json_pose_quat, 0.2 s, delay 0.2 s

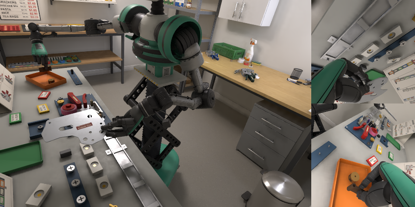R 510 -416 77, 0 -1 -100, 1 100 -1, 0, tips 15 39 124, 16 54 126, 6 45 63, -10 43 56, -22 41 51. L 431 349 127, 98 -16 9, -6 19 98, 0, tips 16 -43 124, 26 -54 125, 6 -53 125, -10 -43 56, -22 -42 51. Base. Camera 598 837 537, -52 -69 -51, -83 55 10
{"right": {"position": [0.510, -0.416, 0.077], "rotation": [0.002, 0.002, 1.000, -0.006], "gripper": 0.000, "thumb": [0.015, 0.039, 0.124], "index": [0.016, 0.054, 0.126], "middle": [0.006, 0.045, 0.063], "ring": [-0.010, 0.043, 0.056], "little": [-0.022, 0.041, 0.051]}, "left": {"position": [0.431, 0.349, 0.127], "rotation": [0.601, 0.474, 0.481, 0.428], "gripper": 0.000, "thumb": [0.016, -0.043, 0.124], "index": [0.026, -0.054, 0.125], "middle": [0.006, -0.053, 0.125], "ring": [-0.010, -0.043, 0.056], "little": [-0.022, -0.042, 0.051]}, "base": [0.000, 0.000, 0.000]}

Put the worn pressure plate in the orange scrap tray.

{"right": {"position": [0.512, -0.418, 0.041], "thumb": [0.016, 0.055, 0.119], "index": [0.019, 0.037, 0.119], "middle": [0.006, 0.045, 0.062], "little": [-0.021, 0.041, 0.051]}, "left": {"rotation": [0.602, 0.472, 0.481, 0.428], "thumb": [0.023, -0.085, 0.095], "index": [0.019, -0.035, 0.116], "middle": [0.005, -0.032, 0.112], "ring": [-0.010, -0.044, 0.056]}}
